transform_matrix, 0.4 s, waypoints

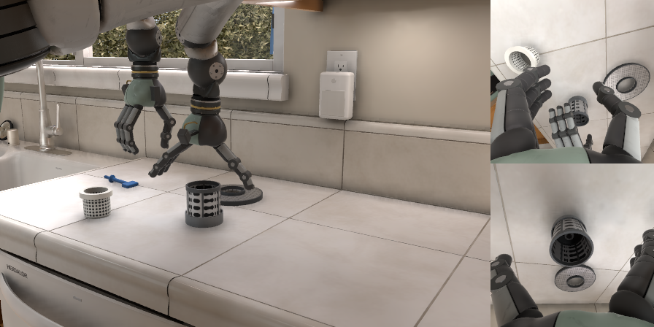R 579 25 86, 1 10 -99, -41 91 9, 126, tips 0 -100 127, 23 101 130, 0 98 131, -23 98 131. L 582 207 145, -1 0 -100, 98 -18 -1, 67, tips 0 43 145, 23 -42 147, 0 -42 147, -23 -42 147. Base. Camera -108 -718 357, 72 65 -22, 67 -74 0
right matrix: -0.913 -0.407 0.009 0.579 -0.404 0.909 0.101 0.025 -0.049 0.088 -0.995 0.086; gripper: 0.126; thumb: 0.000 -0.100 0.127; index: 0.023 0.101 0.130; middle: 0.000 0.098 0.131; ring: -0.023 0.098 0.131
left matrix: 0.178 0.984 -0.011 0.582 0.984 -0.178 -0.002 0.207 -0.004 -0.010 -1.000 0.145; gripper: 0.067; thumb: 0.000 0.043 0.145; index: 0.023 -0.042 0.147; middle: 0.000 -0.042 0.147; ring: -0.023 -0.042 0.147
base: 0.000 0.000 0.000

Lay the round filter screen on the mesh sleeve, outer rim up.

right matrix: -0.970 -0.233 0.069 0.569 -0.178 0.875 0.450 0.000 -0.165 0.424 -0.890 0.124; thumb: 0.000 -0.099 0.128; index: 0.023 0.098 0.132; middle: 0.000 0.098 0.132
left matrix: 0.171 0.985 -0.006 0.664 0.985 -0.171 0.002 0.148 0.001 -0.006 -1.000 0.091; index: 0.023 -0.041 0.147; middle: 0.000 -0.041 0.147; ring: -0.023 -0.041 0.147
